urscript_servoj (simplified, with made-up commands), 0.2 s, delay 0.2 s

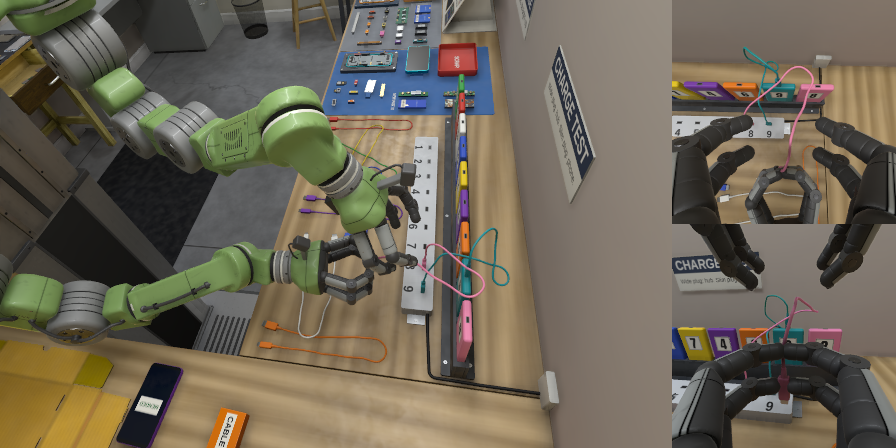R joints -21 -23 43 82 129 24 -52, 641 -47 168, 99 12 -6, 12 -99 -1, 0, tips 19 -6 131, 18 6 132, -18 10 129, -18 -12 129. L joints -27 33 57 31 129 115 -105, 687 -51 259, 50 0 -87, -1 -100 0, 63, tips 18 39 141, 18 -40 141, -18 -40 142, -18 40 142. Torso joints 671. Base. Camera 712 -395 756, -21 58 -78, 98 17 -14
right: servoj([-0.3741, -0.4006, 0.7529, 1.4242, 2.2482, 0.4250, -0.9069])
right: rq_move(255)
right: set_thumb([0.019, -0.006, 0.131])
right: set_index([0.018, 0.006, 0.132])
right: set_middle([-0.018, 0.010, 0.129])
right: set_ring([-0.018, -0.012, 0.129])
left: servoj([-0.4776, 0.5682, 1.0014, 0.5422, 2.2461, 2.0000, -1.8344])
left: rq_move(128)
left: set_thumb([0.018, 0.039, 0.141])
left: set_index([0.018, -0.040, 0.141])
left: set_middle([-0.018, -0.040, 0.142])
left: set_ring([-0.018, 0.040, 0.142])
set_torso([0.671])
set_base([0.000, 0.000, 0.0000])

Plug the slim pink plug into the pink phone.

right: servoj([-0.3440, -0.3738, 0.7759, 1.3840, 2.2893, 0.4133, -0.9424])
right: set_thumb([0.018, 0.017, 0.111])
right: set_index([0.018, -0.028, 0.098])
right: set_middle([-0.018, -0.021, 0.103])
right: set_ring([-0.018, 0.020, 0.103])
left: servoj([-0.4481, 0.5505, 1.0262, 0.5535, 2.2459, 2.0326, -1.8251])
left: rq_move(126)
left: set_thumb([0.018, 0.040, 0.141])
left: set_middle([-0.018, -0.041, 0.141])
left: set_ring([-0.018, 0.041, 0.141])
set_base([0.000, 0.000, -0.0002])
